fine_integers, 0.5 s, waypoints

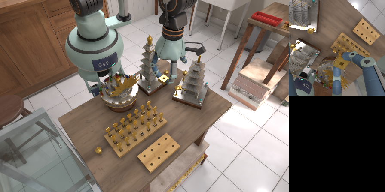R 499 84 234, 1 -7 -100, 25 -97 7, 84, tips 0 -105 133, 20 11 148, -19 11 148. Base. Camera 856 -201 655, -57 31 -76, 51 86 -3
49871,8448,23424,30467,3879,-2,8410,0,-10538,13342,1957,1117,14799,-1930,1105,14792,0,0,0

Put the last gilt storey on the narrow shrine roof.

46664,27376,26762,29430,8704,222,6830,0,-10541,13340,683,1041,14370,-661,1043,14364,2,3,0
